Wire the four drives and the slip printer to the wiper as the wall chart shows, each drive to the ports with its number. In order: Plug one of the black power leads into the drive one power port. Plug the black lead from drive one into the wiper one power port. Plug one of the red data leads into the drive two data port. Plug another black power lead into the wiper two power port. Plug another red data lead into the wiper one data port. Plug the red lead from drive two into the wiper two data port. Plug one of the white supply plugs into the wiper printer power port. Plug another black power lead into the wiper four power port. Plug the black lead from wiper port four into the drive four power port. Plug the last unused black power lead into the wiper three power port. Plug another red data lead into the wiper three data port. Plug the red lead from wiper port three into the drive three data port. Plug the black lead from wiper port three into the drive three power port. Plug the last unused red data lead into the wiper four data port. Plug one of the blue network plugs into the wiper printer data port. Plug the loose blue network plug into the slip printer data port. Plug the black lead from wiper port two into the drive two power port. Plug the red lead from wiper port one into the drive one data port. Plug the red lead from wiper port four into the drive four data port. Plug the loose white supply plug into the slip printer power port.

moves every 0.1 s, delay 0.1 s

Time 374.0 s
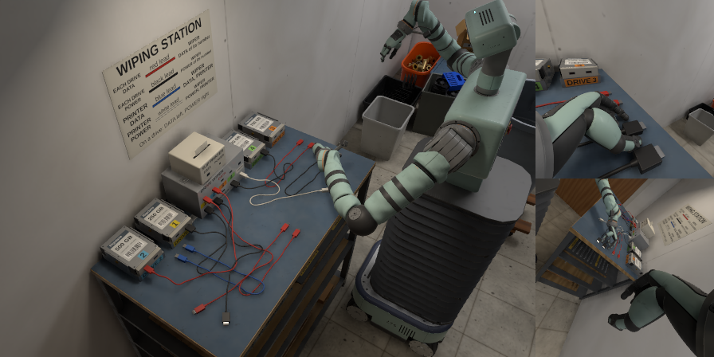C546 R620727635491598515415500448019t512517604i512561605m506536562e695732639 L557782559550566556574500433017t513481604i513439606m505463562e568749446

Lt502481494i503522493m500500497
Lt502478493i503522492
Lt501481494m500500497
Lt500485496i502514496m500500497
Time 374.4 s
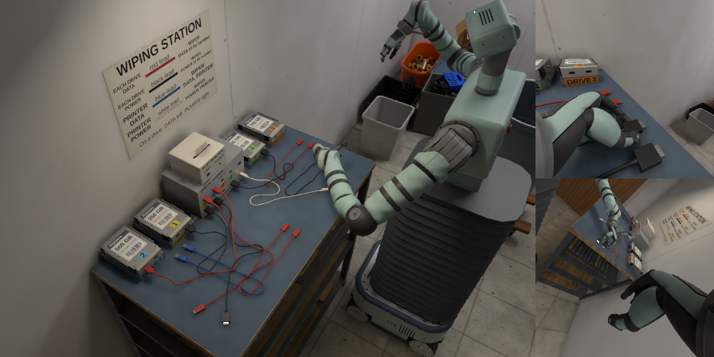C546 R620727635491598515415500448019t512517604i512561605m506536562e695732639 L557783559550566556574500433008t514476604i514447604m505463560e568749446

Lt500483495i502516495
L501499499t500482494i502517494m500500497
Lt500480493i502519493
L501497499m500500498
L500485498t501480493m500500498
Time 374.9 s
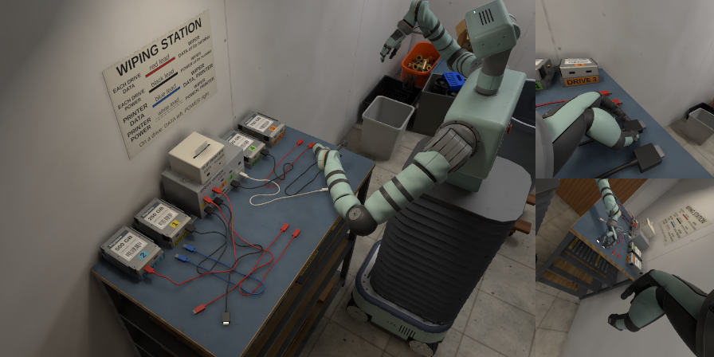C546 R620727635491598515415500448019t512517604i512561605m506536562e695732639 L557782559550566556574500433008t514476604i513447605m505463556e568749446

L497472496500498500500t501483495i503516494m500500498
L487466488500492500500t501490497i502510497
L476467479500487501500t501492498i502508498m500499498
L467477471500482501500t501489497i501510497
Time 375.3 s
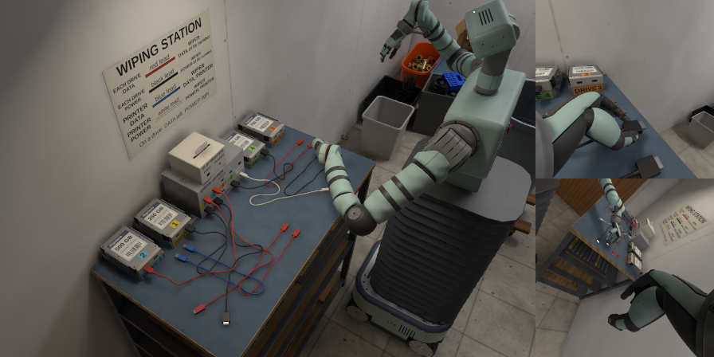C546 R620727635491598515415500448019t512517604i512561605m506536562e695732639 L552771555545566560580500440008t513476604i513447605m505463554e567744441

L460489467500478500500t501487497i501513496
L458496465501475500500t502485496i502515495
L458498465500473500500t502483495i503517494
L459499465500472500500t502480493i503518493
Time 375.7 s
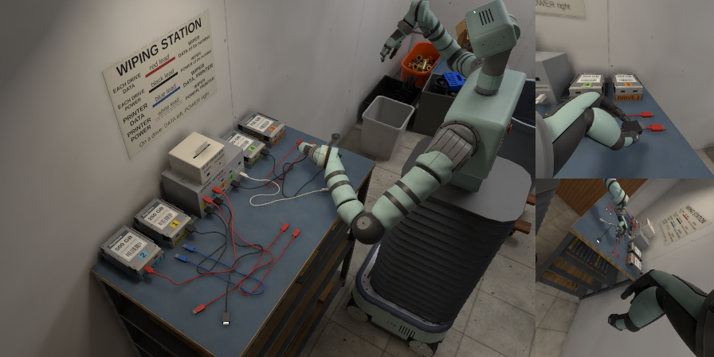C546 R620727635491598515415500448019t512517604i512561605m506536562e695732639 L532766540519566573597500475009t514476604i513447605m505462552e573746433

L460500466500471501500i503519492
L461500468500470501500
L461500468500470501500
L460500468499470501500
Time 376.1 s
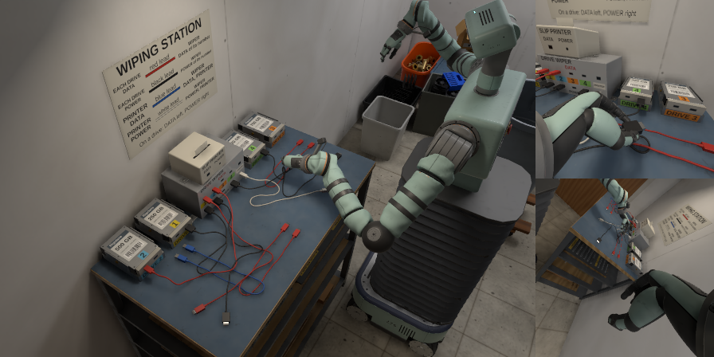C546 R620727635491598515415500448019t512517604i512561605m506536562e695732639 L515766527490566575599500513008t514476604i513447605m505462552e579754434

L460500469499470500500
L460500468500471500500
L459500468500472501500e494507525
L458500468499474501500e489501525
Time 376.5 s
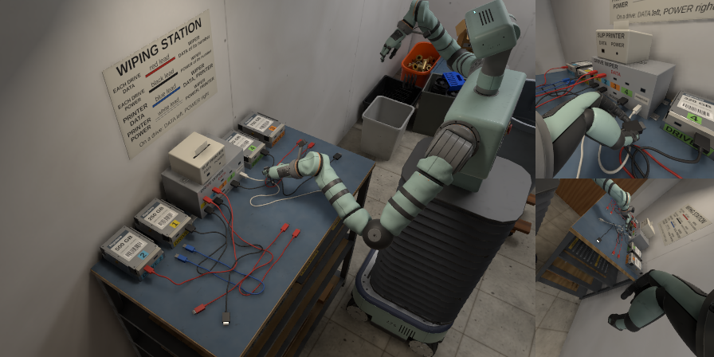C546 R620727635491598515415500448019t512517604i512561605m506536562e695732639 L495766513460566564584500554008t514476604i513447605m505462552e579758443

L458501469499476500500e485497525
L458505471499479500500e483494524
L461511476499483500500e483492522
L471516487500489500500e487493518
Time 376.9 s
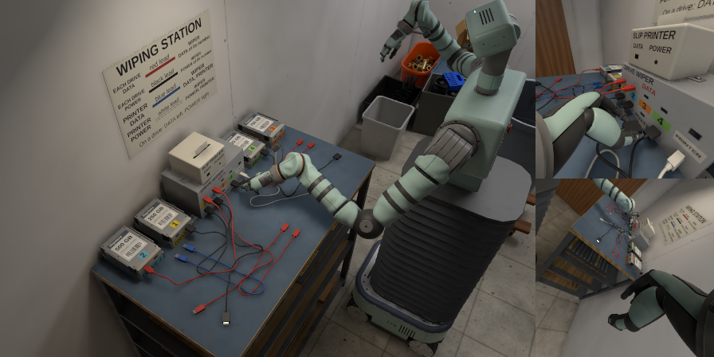C546 R620727635491598515415500448019t512517604i512561605m506536562e695732638 L476768499441567546562500578008t514476604i513447605m505462552e572756453

L483519497
L493512500
L499503500
L501500500t501483494i502516494
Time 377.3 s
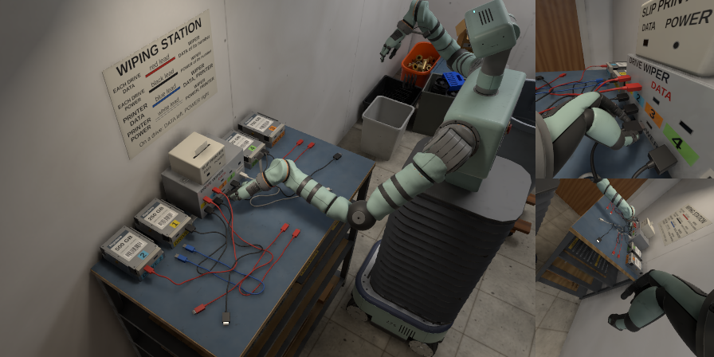C546 R620727635491598515415500448019t512517604i512561605m506536562e696732639 L468775497438566542557500582008t514476604i513447605m505462552e570755456

Lt501489497i501510497
L500499500500500501500t501491498i501507498
L498499501501503503500
L496500501503507504500i501508498
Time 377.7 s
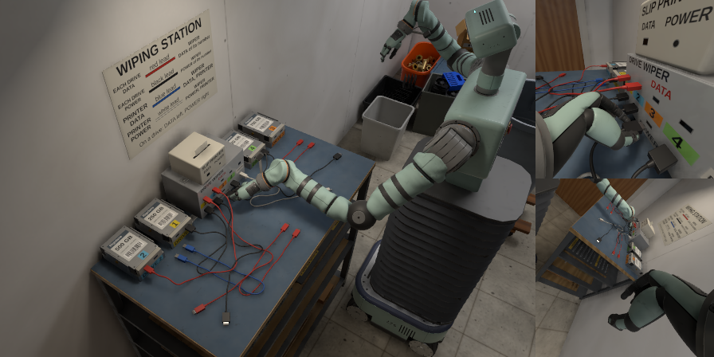C546 R620727635491598515415500448019t512517604i512561605m506536562e696732638 L468775497438565544558501581009t514476604i513446605m505462552e570755455

L496500501502506502500
L496498501501503501500t500489497i501511497
L497498501t500492497i502509497
L499499500500499500500
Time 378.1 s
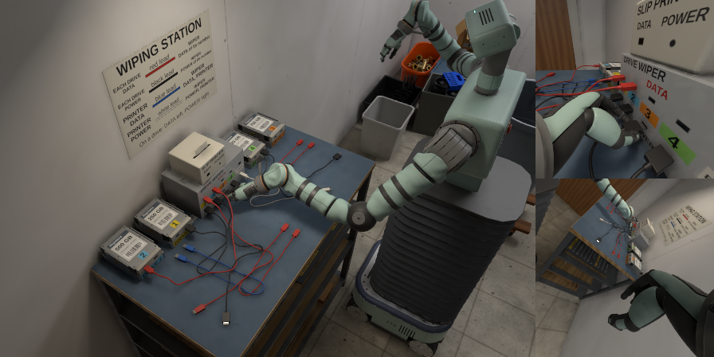C546 R620727634491598515415500448019t512517604i512561605m506536562e696732638 L466775498439563549563501578009t513476604i513446605m505462552e569754454

L499499500500496500500t501489497i502511497
L499499499500493500500t502486496i502512496
L499499500500492500500t502484495i502514495
L500499502500491500500t503481494i502515494
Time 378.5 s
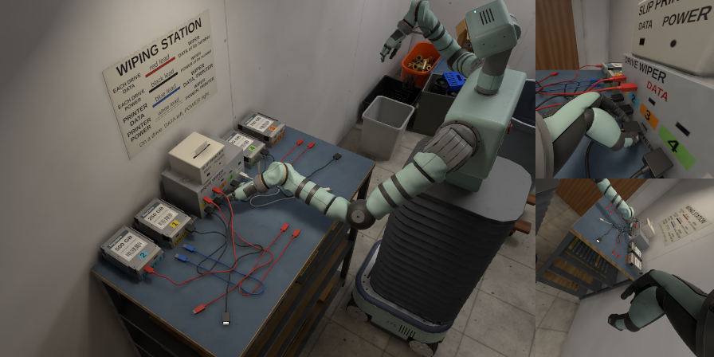C546 R620727635491598515415500448019t512517604i512561605m506536562e695732639 L466775498436563544557501582009t512477604i513447605m505462552e569754458

L500499503500491500500t504479493i502517493
L500499503500493500500t505478493i503518493
L500499502500496501500
L499500501t505479493
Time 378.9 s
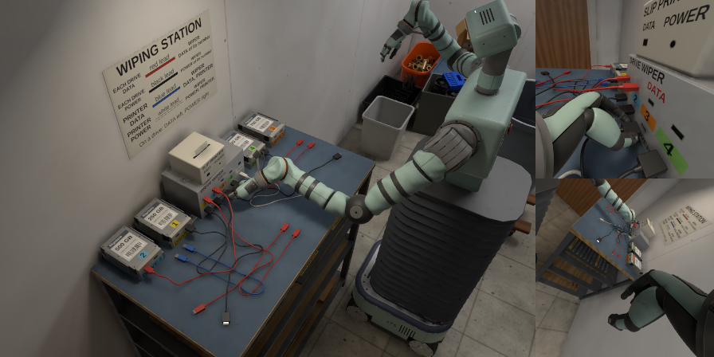C546 R620727635491598515415500448019t512517604i512561605m506536562e695732639 L466775499431562537548501588008t512476604i513447605m505462552e569755463

hold
hold
L499502501507498507500
L500503501513496513500
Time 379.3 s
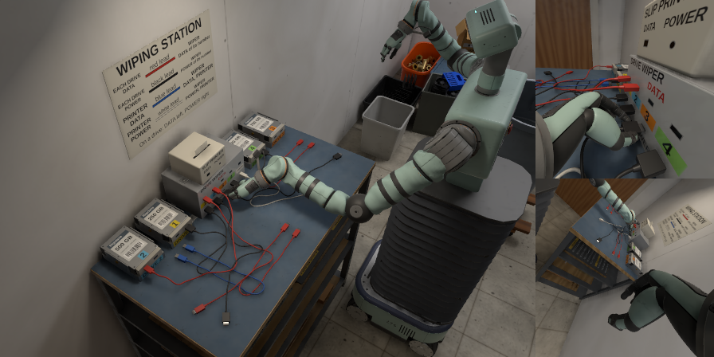C546 R620727635491598515415500448019t512517604i512561605m506536562e695732638 L466775499430561537547500588008t511475604i514447605m505462552e570756463

L499502502512495508500e508509510
L498501502509495501500e505506518
L497499502502498500500
L497499502495502502500t506480493e500501505
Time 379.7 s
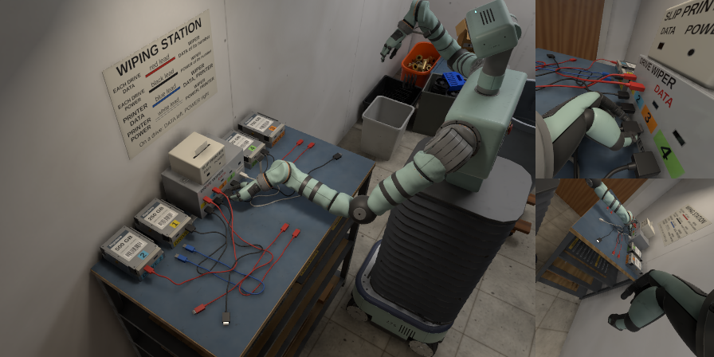C546 R620727635491598515415500448019t512517604i512561605m506536562e695732638 L466775500423549541542492590008t511475604i514447605m505462552e573759466

L497500501498501501500
L497501501504497498500
hold
L497499501502499500500
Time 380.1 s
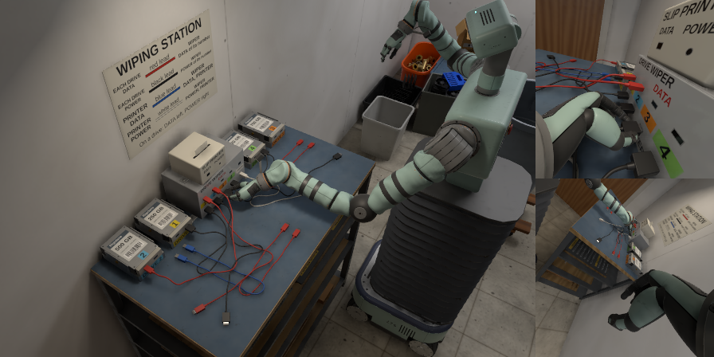C546 R620727635491598515415500448019t512517604i512561605m506536562e695732639 L466775500423549540541491591008t512475604i514447605m505462552e574760468

Lt507480493
hold
Lt508476490i504522490m500500501
L496500501499501500500t509465482i506532482
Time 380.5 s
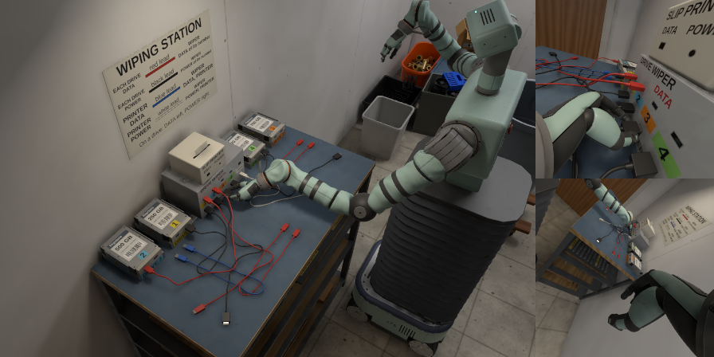C546 R620727635491598515415500448019t512517604i512561605m506536562e695732639 L466775500422548541541490591008t512476604i513447605m505462552e574760468

L496500501499502499500t509463480i508533481
L496499501499502499500t509463480i508534480
L495499501
L494500502503498498500
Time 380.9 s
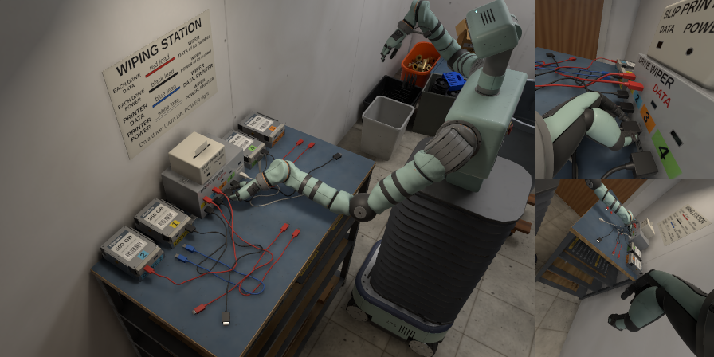C546 R620727635491598515415500448019t512517604i512561605m506536562e695732639 L466775500424550541543491590007t512475604i513447604m505462553e573759467

L493500504505497497500
L492500505501499500500
L491501505496502502500t507464480
L491502505499500500500
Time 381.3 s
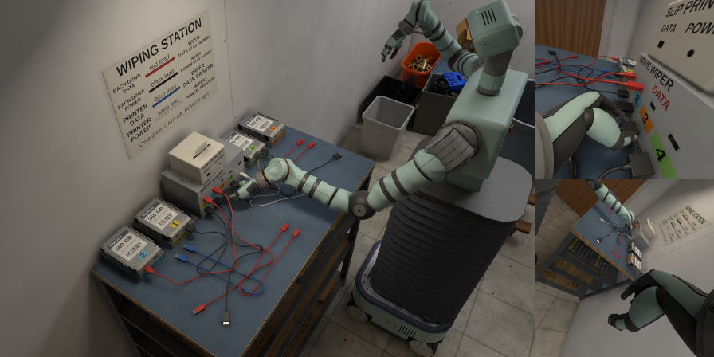C546 R621727634491598515415500448019t512517604i512561605m506536562e695732639 L464775501424550541542491590007t511474604i513447604m505462553e572758469

L494501504504497498500
L495502504504497498500
L495502503502499499500
hold
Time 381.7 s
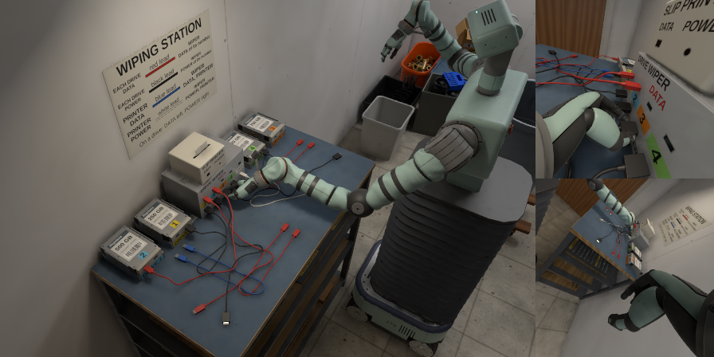C546 R621727634491598515415500448019t512517604i512561605m506536562e695732639 L464775501424550540539486591006t508473603i513446605m505462553e571758471

hold
L497502502498504501500
L499502500495507503500
L500502499494508503500
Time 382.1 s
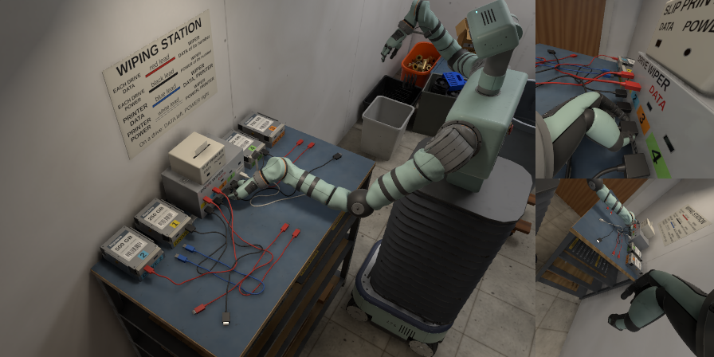C546 R620727635491598515415500448019t512517604i512561605m506536562e695732639 L464775501425550543544490589007t510474603i513446605m505462553e572759468

L501501498495508503500
L501501499497505502500
hold
L501500500500501500500
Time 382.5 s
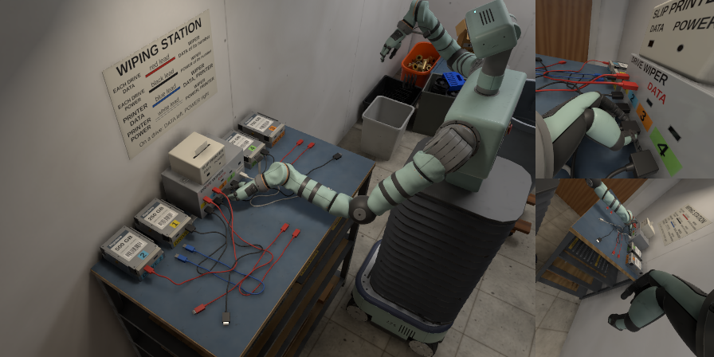C546 R620727635491598515415500448019t512517604i512561605m506536562e695732639 L464775500426550545551496586007t512474603i513447605m505462553e573759465

Lt505464481i508535479
hold
L501499499
hold
Lt504464481
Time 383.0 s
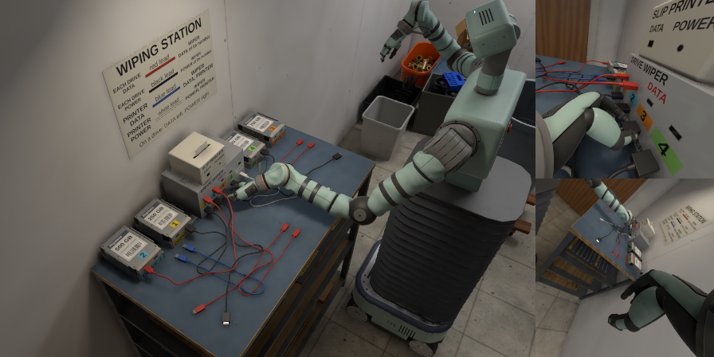C546 R620727635491598515415500448019t512517604i512561605m506536562e695732639 L465775500427550546551496586007t512474604i513447605m505462553e573759464

hold
L501498499
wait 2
L501499499
Lt503465482i507534480
Lt500482494i503518493
Lt500501500i500500501
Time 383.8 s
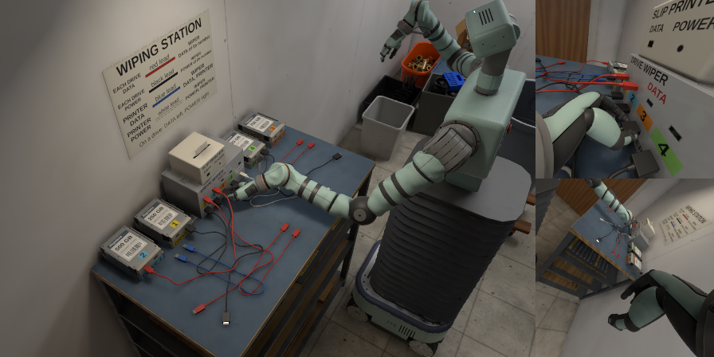C546 R620727635491598515415500448019t512517604i512561605m506536562e696732639 L465775500427550546551496586008t512475604i513447605m505462553e573759464

Li500499500
Lt500501500i500498500
Lt500501499i500498499
Lt500502500i500497500
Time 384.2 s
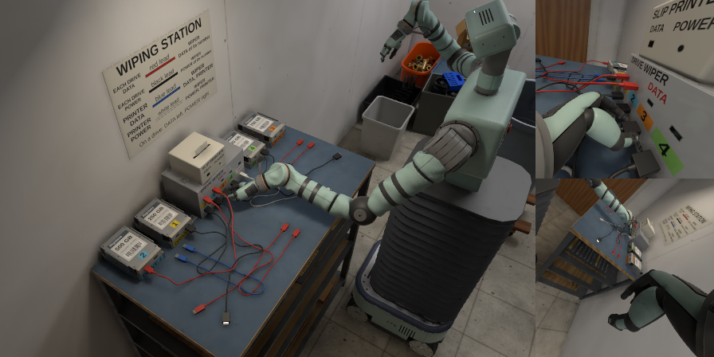C546 R620727635491598515415500448019t512517604i512561605m506536562e696732639 L465776500427550546551496586012t512478604i513444605m505462553e573759464

Lt500507500i500493500m500501504
Lt501506500i500495500m500500505
Lt501504500i500498500m500500505
Lm500500505
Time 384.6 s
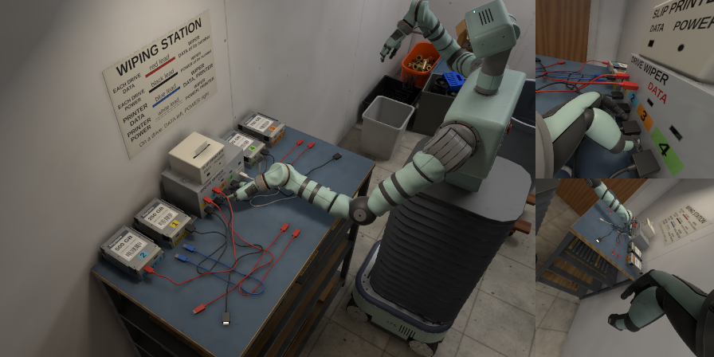C546 R620727635491598515415500448019t512517604i512561605m506536562e696732639 L465775500427550546551496586020t513483604i513439605m505463557e573759464

Lm500501504
Lm500501503
L505492498m500500502
L512482495500501500500
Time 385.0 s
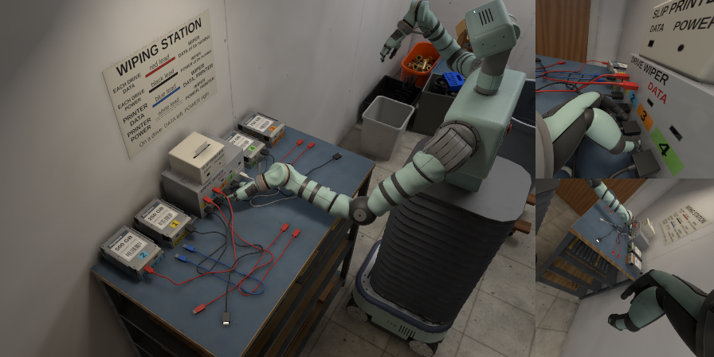C546 R620727635491598515415500448019t512517604i512561605m506536562e696732639 L465774500427550546551496586019t513483604i513439605m505464561e574760463

L522476502499507499500
L532476514498516498500e512506478
L537482527498523498500e510502474
L537491537498529498500e505497474
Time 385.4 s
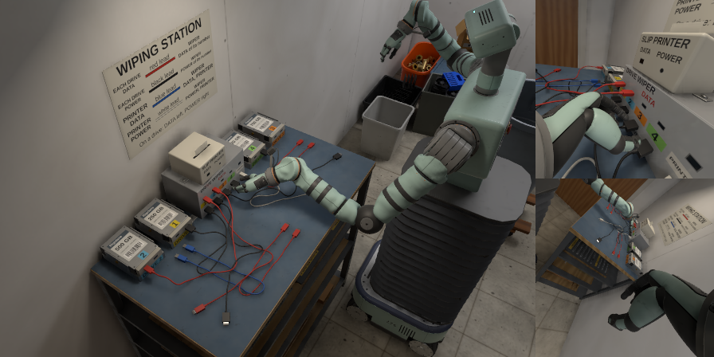C546 R620727635491598515415500448019t512517604i512561605m506536562e696732639 L480765509442554562572497570019t513483604i513439605m505463562e579762455

L534498540497532498500e499491474
L531500539496533498500e492485475
L529500538496533498500e486479477
L528500537497533499500e481474481
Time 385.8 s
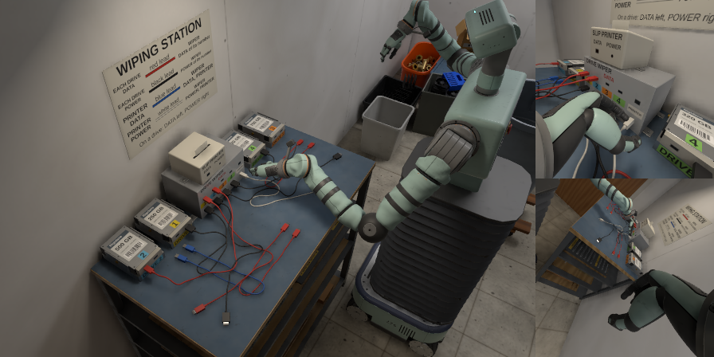C546 R620727635491598515415500448019t512517604i512561605m506536562e695732639 L493766524473559576594498534019t513483604i513439605m505463562e576757445

L528500537497533499500e478471487
L528499536496533499500e476470494
L529499538496534500500
L530499541497533501500
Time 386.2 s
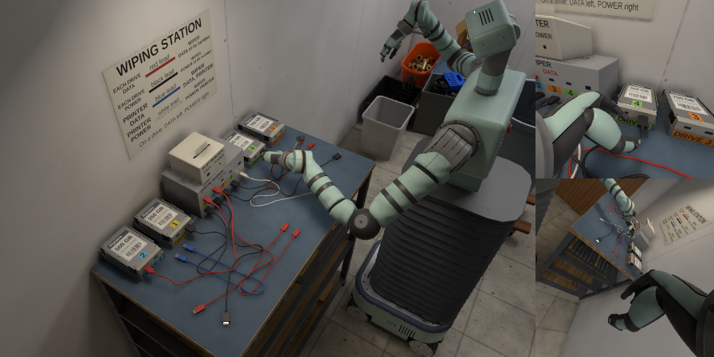C546 R620727635491598515415500448019t512517604i512561605m506536562e695732639 L507767541512564576599499485019t513483604i513439605m505463562e566745443

L531500541498530501500
L532502541498527501500
L527505535498522501500
L518510523499515501500
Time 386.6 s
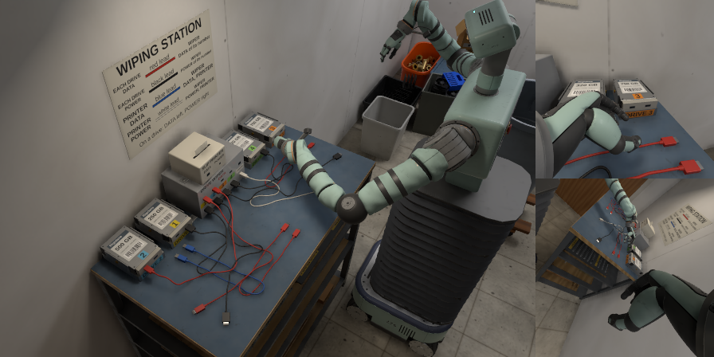C546 R620727635491598515415500448019t512517604i512561605m506536562e695732639 L522769560540567562584499446019t513483604i513439605m505463562e559741453

L510509512500508501500
L504504503500503500500
hold
hold
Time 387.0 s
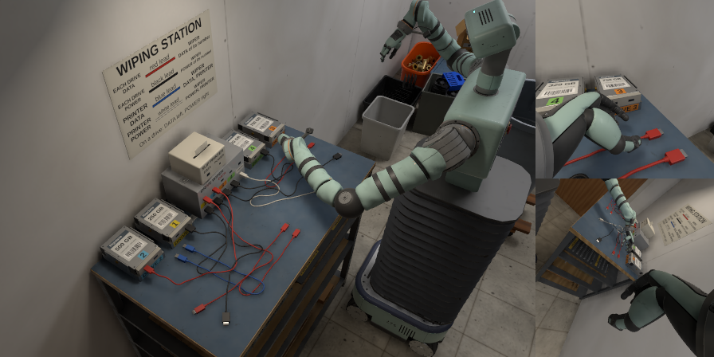C546 R620727635491598515415500448019t512517604i512561605m506536562e696732639 L523772561543567560581500442019t513483604i513439605m505463562e560742457

L501499501
L505501507500501500500t500499500i500501500
L510504514500503501500t501492500i501508499m500500499
L513507519500503501500t500500501i500501500m500500501
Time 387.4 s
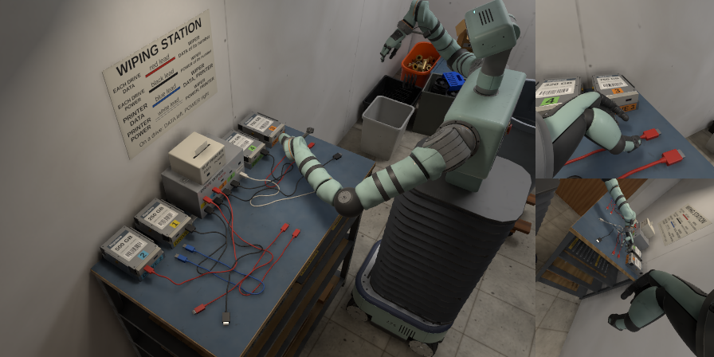C546 R620727635491598515415500448019t512517604i512561605m506536562e696732639 L525773565544567559580500440017t513482604i513441605m505463562e560743459

L514509520500503500500t500492499i501508499m500500499
L512513516500502500500t499502501i499497501m500500501
L508516510
L505514504
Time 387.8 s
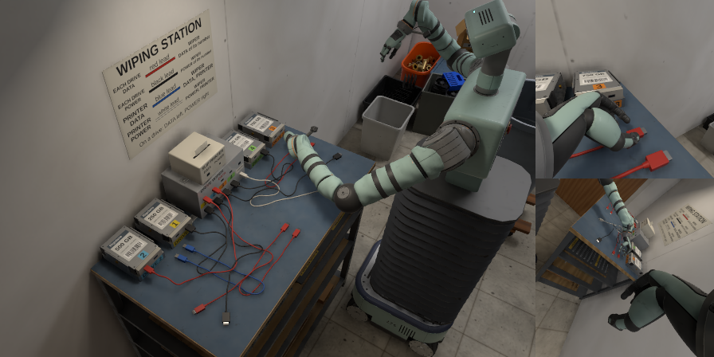C546 R620727635491598515415500448019t512517604i512561605m506536562e696732639 L530779572546567558578500438014t513479605i513443605m505463562e561746466

L503511501t500502500i500498500
L501506499
hold
hold
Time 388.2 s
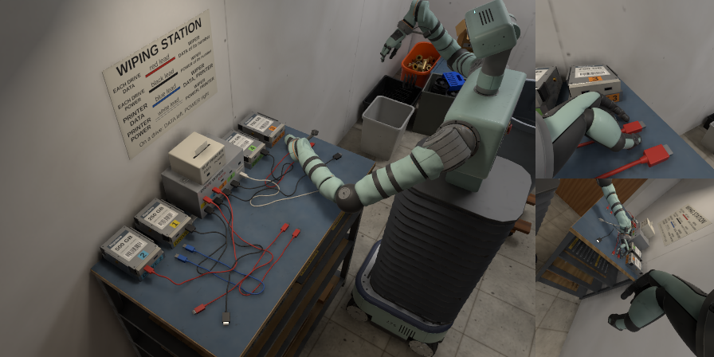C546 R620727635491598515415500448019t512517604i512561605m506536562e696732639 L531782572546567558578500438016t514481605i513441605m505463563e562748467

hold
Lt499495500i500505500
Li500510500
Lt499494500i500506500
Lt499494500i500507500
Li500508499
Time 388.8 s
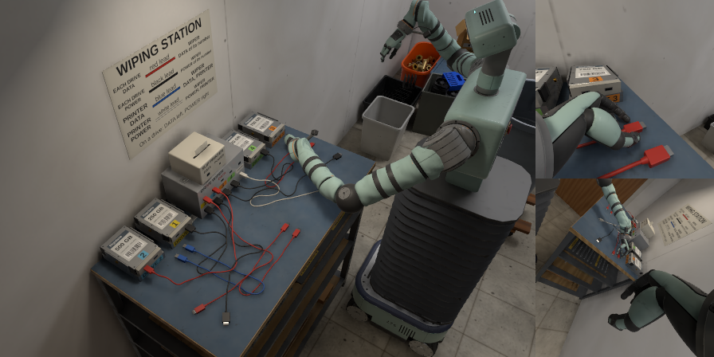C546 R620727635491598515415500448019t512517604i512561605m506536562e695732639 L530782572546567558579500438011t514477605i513443606m505463563e562748467

Lt499495500
Lt500494498i501511497
Lt500486495i502518494m500500497
Lt501483494i503520493
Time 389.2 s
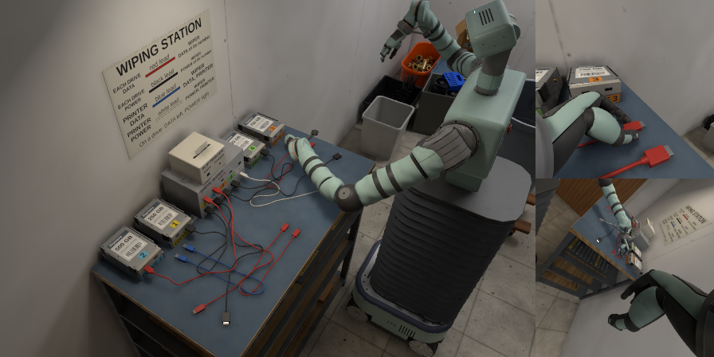C546 R620727635491598515415500448019t512517604i512561605m506536562e696732639 L531782572546567558579500438005t514473605i513448606m505463563e562748467

Lt501480492i503521491
Lt501479492i503522491m500500497
Li502522490
Li501523490m500500497
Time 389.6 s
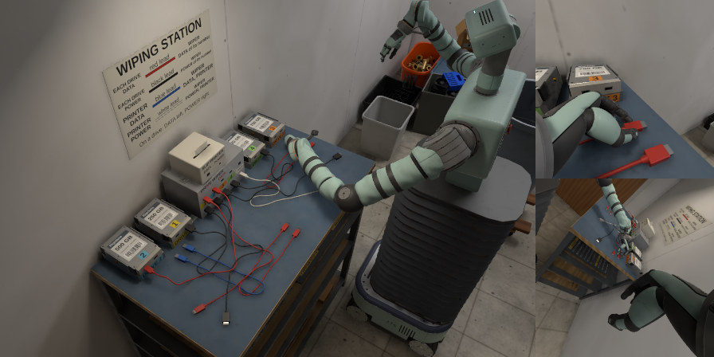C546 R620727635491598515415500448019t512517604i512561605m506536562e695732639 L531782572546567558579500438003t514472604i517449606m505463559e562748467

Lt501480492i501522490m500500497
Lt501481493i503521491
Lt502482493i504519492m500500498
L501493499t501484494i502517493m500500498
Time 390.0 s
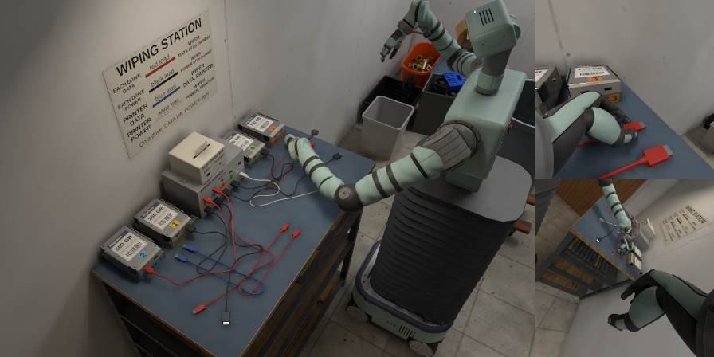C546 R620727635491598515415500448019t512517604i512561605m506536562e696732639 L531782572546567558579500438003t514472604i516449606m505463555e562748467

L500478498500499500500t500485495i500517494m500500498
L494465490500494500500t504488496i495514494
L486461477500487500500t505489497i501513496m500499498
L479466465500481500500t504488496
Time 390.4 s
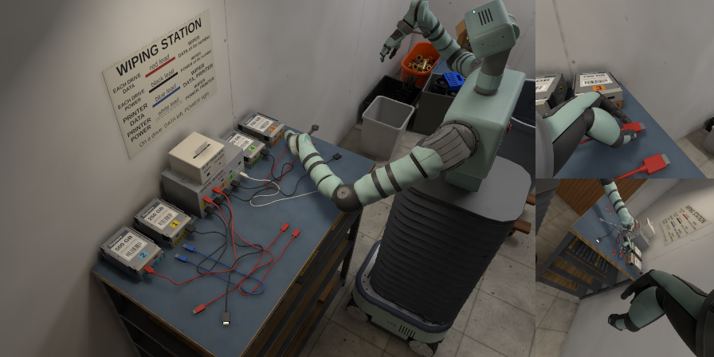C546 R620727635491598515415500448019t512517604i512561605m506536562e696732639 L528772570542568561583500444004t513472604i513449606m506463554e559743460

L473478457500476500500t502487496i502514495e508500469
L469486454501473500500e514508473
L469490454501471500500t501488496i502513495
L470492456500470501500i502512496
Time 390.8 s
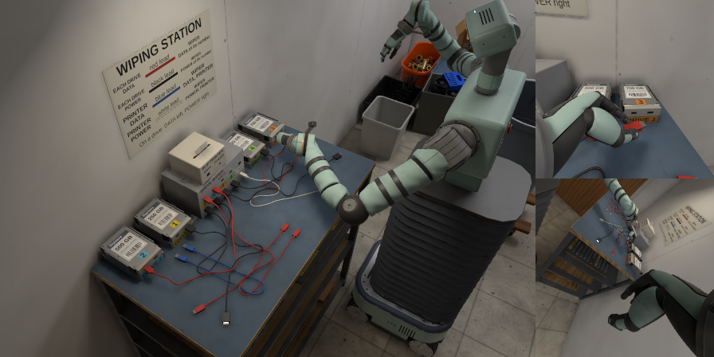C546 R620727634491598515415500448019t512517604i512561605m506536562e696732638 L515763551516567572598500478004t514473604i513450606m506462552e564744447

L471493457500469501500
L472493458500469500500t501485495i503514495
L473493459500469500500t501484495i503516494
L472493459499469501500
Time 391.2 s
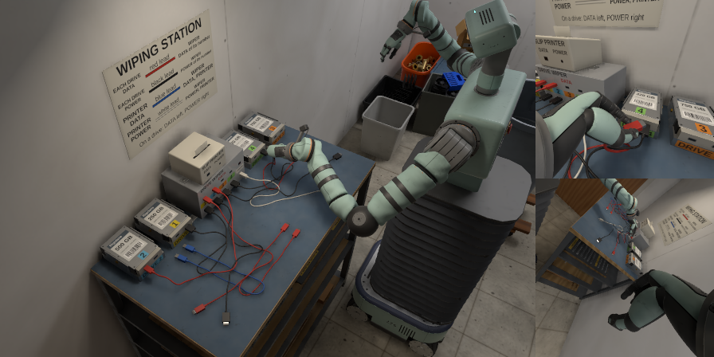C546 R620727635491598515415500448019t512517604i512561605m506536562e695732638 L501760533482567572597500524004t515472604i514449606m506462552e569750445

L470493458499469501500e502508512
L469493457500470500500t500486495e498505513
L469493456500471500500i501515495e495502515
L467495457499473500500t500488496i501514495e493498515
